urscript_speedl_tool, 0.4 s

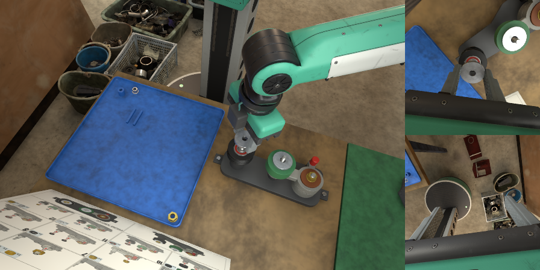R -435 311 690, 1 100 0, -90 0 44, 110. L 107 500 304, 0 100 1, 42 1 -91, 40. Camera 1472, 3 85 52, 100 -4 0

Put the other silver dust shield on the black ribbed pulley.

speedl(in_tool([0.000, 0.000, 0.000, 0.00, 0.00, 0.00]), a=5) # right
rq_move(0) # right
speedl(in_tool([0.000, 0.002, 0.059, 0.02, -0.01, 0.00]), a=5) # left
rq_move(185) # left
